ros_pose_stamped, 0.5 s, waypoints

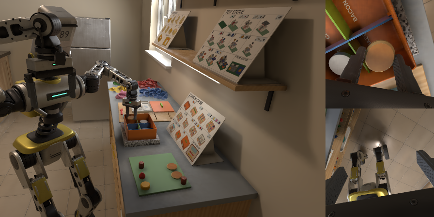R 422 -198 453, 0 0 -100, 0 -100 0, 110. L 150 452 97, 0 0 -100, -98 -18 0, 44. Base. Camera 1041 -544 697, -51 78 -37, 82 57 7
right_pose: {position: {x: 0.4216, y: -0.1976, z: 0.4527}, orientation: {x: -1.000, y: 0.000, z: 0.000, w: 0.001}}
right_gripper: {position: 0.1100}
left_pose: {position: {x: 0.1500, y: 0.4517, z: 0.0972}, orientation: {x: 0.767, y: -0.642, z: -0.001, w: 0.002}}
left_gripper: {position: 0.0443}
base: {forward: 0.0000, left: 0.0000, turn_left: 0.000}

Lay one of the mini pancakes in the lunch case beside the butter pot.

right_pose: {position: {x: 0.4213, y: -0.1984, z: 0.4527}, orientation: {x: -1.000, y: 0.000, z: 0.000, w: 0.001}}
left_pose: {position: {x: 0.1500, y: 0.4514, z: 0.0434}, orientation: {x: 0.767, y: -0.641, z: 0.000, w: 0.001}}
left_gripper: {position: 0.0425}
base: {forward: -0.0004, left: -0.0001, turn_left: 0.000}
